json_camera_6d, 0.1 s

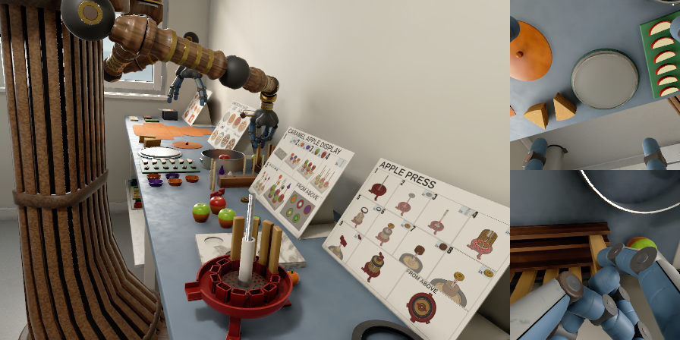R 25 -116 1680, -15 90 41, 40 -32 86, 0, tips 0 34 119, 18 -1 180, -1 19 180, 18 0 147. L -336 -354 1797, -9 96 28, 72 25 -65, 195, tips 0 110 179, 110 0 179, 0 -110 179, -110 0 179. Base. Camera 479, 9 -96 -28
{"right": {"position": [0.025, -0.116, 1.680], "rotation": [-0.903, -0.290, 0.317, 0.404, -0.321, 0.857], "gripper": 0.000, "thumb": [0.000, 0.034, 0.119], "index": [0.018, -0.001, 0.180], "middle": [-0.001, 0.019, 0.180], "ring": [0.018, 0.000, 0.147]}, "left": {"position": [-0.336, -0.354, 1.797], "rotation": [0.689, -0.143, 0.710, 0.719, 0.253, -0.647], "gripper": 0.195, "thumb": [0.000, 0.110, 0.179], "index": [0.110, 0.000, 0.179], "middle": [0.000, -0.110, 0.179], "ring": [-0.110, 0.000, 0.179]}, "base": [0.000, 0.000, 0.000]}

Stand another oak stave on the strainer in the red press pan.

{"right": {"position": [0.025, -0.116, 1.680], "rotation": [-0.903, -0.290, 0.318, 0.404, -0.320, 0.857], "gripper": 0.000, "thumb": [0.000, 0.034, 0.121], "index": [0.012, 0.002, 0.179], "middle": [0.002, 0.013, 0.179], "ring": [0.018, 0.000, 0.146]}, "left": {"position": [-0.336, -0.354, 1.797], "rotation": [0.689, -0.142, 0.710, 0.719, 0.253, -0.647], "gripper": 0.195, "thumb": [0.000, 0.110, 0.179], "index": [0.110, 0.000, 0.179], "middle": [0.000, -0.110, 0.179], "ring": [-0.110, 0.000, 0.179]}, "base": [0.000, 0.000, 0.000]}
